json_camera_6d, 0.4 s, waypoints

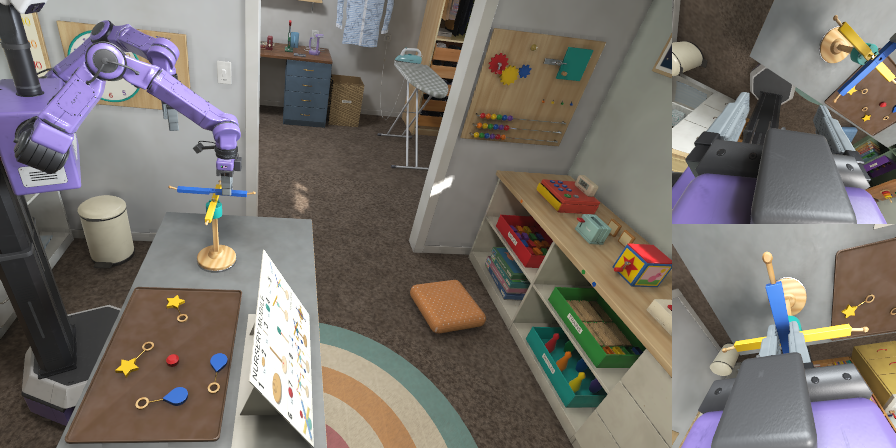R -355 -113 1330, -13 81 57, 7 58 -81, 17. L -547 -341 1349, -12 82 56, 47 54 -70, 94. Base. Camera 992, 12 -82 -56
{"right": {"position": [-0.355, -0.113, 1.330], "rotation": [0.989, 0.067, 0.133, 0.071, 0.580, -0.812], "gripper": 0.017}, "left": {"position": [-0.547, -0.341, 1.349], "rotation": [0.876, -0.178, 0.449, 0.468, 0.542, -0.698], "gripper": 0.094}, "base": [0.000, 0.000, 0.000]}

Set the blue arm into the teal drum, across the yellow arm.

{"right": {"position": [-0.356, -0.103, 1.335], "rotation": [0.989, 0.061, 0.134, 0.076, 0.565, -0.821], "gripper": 0.000}, "left": {"position": [-0.548, -0.341, 1.349], "rotation": [0.876, -0.178, 0.449, 0.468, 0.541, -0.698], "gripper": 0.094}, "base": [0.000, 0.000, 0.000]}
